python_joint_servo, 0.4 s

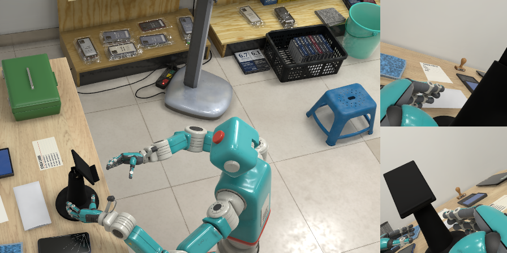R joints 94 -6 -59 81 -151 37 -59, 412 213 990, -3 100 -6, 99 3 12, 63, tips 10 -8 81, 14 69 82, 3 70 83, -8 70 80, -19 69 68. L joints 68 76 -22 87 77 -44 83, 465 353 971, 75 -62 -24, -63 -77 0, 63, tips 10 8 81, 14 -69 82, 3 -70 83, -8 -70 80, -19 -69 68. Torso joints 153. Camera -65 1132 2433, 19 -63 -76, -90 -42 12
right.servo_j([1.641, -0.099, -1.034, 1.418, -2.631, 0.653, -1.022])
right.gripper.move(0.063)
right.move_thumb(0.010, -0.008, 0.081)
right.move_index(0.014, 0.069, 0.082)
right.move_middle(0.003, 0.070, 0.083)
right.move_ring(-0.008, 0.070, 0.080)
right.move_little(-0.019, 0.069, 0.068)
left.servo_j([1.183, 1.334, -0.388, 1.519, 1.350, -0.774, 1.440])
left.gripper.move(0.063)
left.move_thumb(0.010, 0.008, 0.081)
left.move_index(0.014, -0.069, 0.082)
left.move_middle(0.003, -0.070, 0.083)
left.move_ring(-0.008, -0.070, 0.080)
left.move_little(-0.019, -0.069, 0.068)
torso.move(0.153)

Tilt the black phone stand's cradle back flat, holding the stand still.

right.servo_j([1.698, -0.147, -1.080, 1.294, -2.601, 0.551, -0.993])
left.servo_j([1.187, 1.333, -0.388, 1.520, 1.348, -0.777, 1.442])
